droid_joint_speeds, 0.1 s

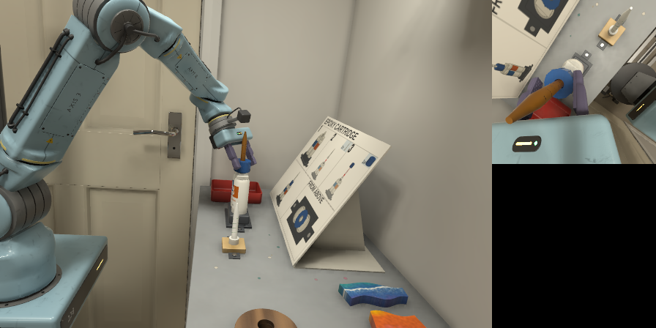R joints 14 27 62 110 -90 88 -87, 509 151 1003, 42 -41 -81, -70 -71 0, 52. Torso joints 427. Camera 434 -650 1222, 11 96 -26, 99 -9 9

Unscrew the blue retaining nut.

[-0.29, 0.04, -0.25, -0.21, 0.09, 0.50, 0.32, 0.28, 0.000]
